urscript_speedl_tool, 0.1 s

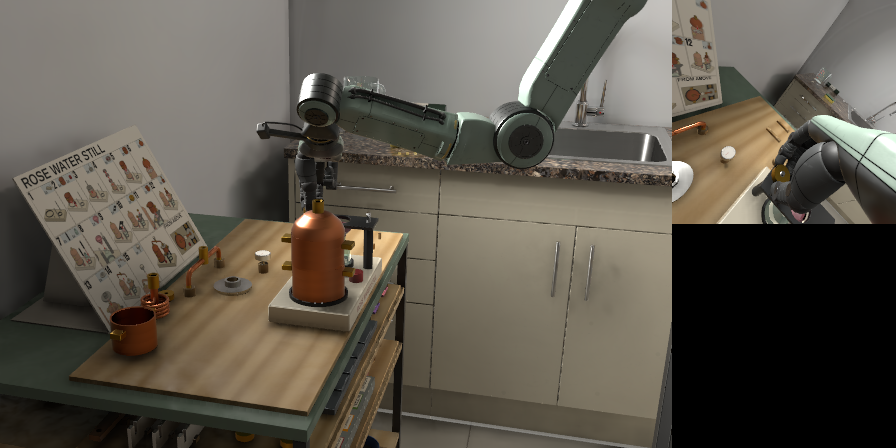R -44 488 1476, -1 100 0, 2 0 100, 21, tips 18 35 148, 31 76 149, 8 75 149, -13 52 67. Base. Camera 1504, 0 33 94, 100 -1 0

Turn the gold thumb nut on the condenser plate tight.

speedl(in_tool([0.000, 0.000, 0.000, 0.01, 0.00, 0.09]), a=5)
rq_move(205)
set_thumb([0.000, 0.000, 0.000])
set_index([0.000, 0.000, 0.000])
set_middle([0.000, 0.000, 0.000])
set_ring([0.000, 0.000, 0.000])
set_base([0.000, 0.000, 0.00])
